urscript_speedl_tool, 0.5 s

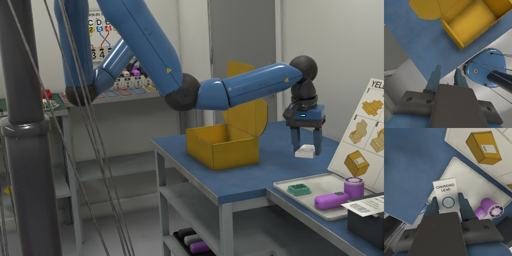R 291 424 1457, 7 99 13, 89 -1 -45, 48. L -108 323 1937, 39 92 -4, -46 16 -87, 35. Base. Camera 534, -1 23 97, 100 6 0

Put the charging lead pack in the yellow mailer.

speedl(in_tool([0.036, -0.261, -0.031, -0.13, 0.01, 0.89]), a=5) # right
rq_move(151) # right
speedl(in_tool([0.000, 0.000, 0.000, 0.00, 0.00, 0.00]), a=5) # left
rq_move(160) # left
set_base([0.000, 0.000, 0.000])
